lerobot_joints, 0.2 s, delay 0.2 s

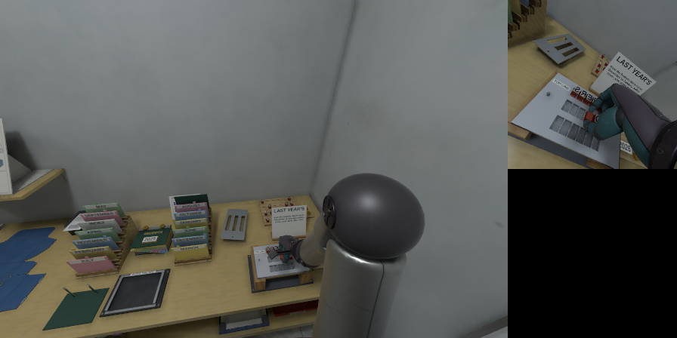R joints 2 18 -7 139 135 18 -141, 419 0 103, 1 8 -100, 100 5 1, 9, tips 15 30 124, 16 63 125, 7 44 63, -10 43 56, -22 42 51. Torso joints 658. Base. Camera 31 147 784, 84 -6 -54, -7 -100 0
{"j1.pos": 2.4, "j2.pos": 17.6, "j3.pos": -7.0, "j4.pos": 138.6, "j5.pos": 134.6, "j6.pos": 18.1, "j7.pos": -141.5, "grip.pos": 10, "thumb_x.pos": 15.3, "thumb_y.pos": 29.6, "thumb_z.pos": 123.8, "index_x.pos": 15.6, "index_y.pos": 63.1, "index_z.pos": 124.7, "middle_x.pos": 7.0, "middle_y.pos": 44.4, "middle_z.pos": 63.1, "ring_x.pos": -10.1, "ring_y.pos": 43.4, "ring_z.pos": 55.7, "little_x.pos": -21.9, "little_y.pos": 41.5, "little_z.pos": 51.1, "t1.pos": 657.5, "forward.pos": 0.0, "left.pos": 0.0, "turn_left.pos": 0.0}

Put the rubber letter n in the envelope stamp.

{"j1.pos": 8.0, "j2.pos": 12.5, "j3.pos": -0.9, "j4.pos": 137.8, "j5.pos": 122.1, "j6.pos": 13.1, "j7.pos": -129.2, "grip.pos": 11, "thumb_x.pos": 15.3, "thumb_y.pos": 28.5, "thumb_z.pos": 123.8, "index_x.pos": 15.6, "index_y.pos": 65.2, "index_z.pos": 124.7, "middle_x.pos": 6.9, "middle_y.pos": 43.3, "middle_z.pos": 67.4, "ring_x.pos": -10.1, "ring_y.pos": 42.4, "ring_z.pos": 57.7, "little_x.pos": -21.2, "little_y.pos": 40.7, "little_z.pos": 51.9, "t1.pos": 657.5, "forward.pos": -0.2, "left.pos": 0.0, "turn_left.pos": 0.0}
